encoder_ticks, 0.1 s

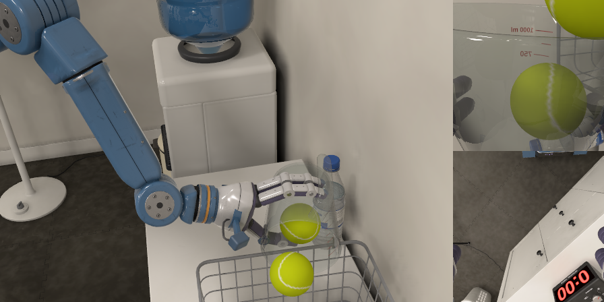R joints 161 0 86 0 -73 -90, 547 -225 442, 0 0 -100, 0 100 0, 126, tips 0 -75 146, 12 74 147, -12 74 147. L joints 119 0 87 54 52 -31, 747 372 241, 72 64 -29, -29 -11 -95, 107, tips 0 64 146, 12 -61 146, -12 -60 147. Torso joints 787. Camera 1034 -193 814, -50 65 -57, 82 57 -6
3876,2049,3029,2047,1212,1024,126,0,-75,146,12,74,147,-12,74,147,3397,2044,3042,2658,2645,1693,107,0,64,146,12,-61,146,-12,-60,147,787

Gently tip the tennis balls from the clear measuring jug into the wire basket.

3876,2049,3030,2047,1213,1024,126,0,-75,146,12,74,147,-12,74,147,3398,2044,3041,2663,2643,1658,92,0,36,148,12,-37,148,-12,-37,148,787
